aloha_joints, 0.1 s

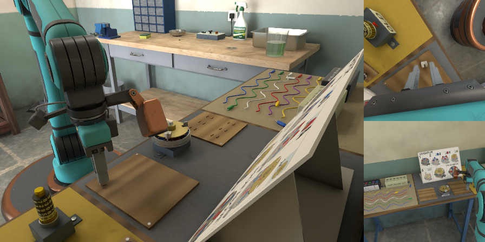R joints 27 4 102 0 74 -87, 623 -284 41, 0 0 -100, -87 49 0, 26. Camera 1003 -559 371, -49 75 -45, 85 53 -3
[0.470, 0.069, 1.772, 0.005, 1.294, -1.526, 0.24]

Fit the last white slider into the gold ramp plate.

[0.470, 0.074, 1.790, 0.005, 1.271, -1.526, 0.24]
